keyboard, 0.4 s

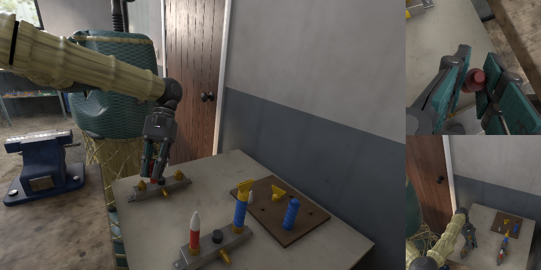R -118 309 428, -10 78 -61, -99 0 16, 18. Base. Camera 434, 2 41 91, 100 -5 0

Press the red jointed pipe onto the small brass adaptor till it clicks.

> a39 f12 w1 k1 e3 x18
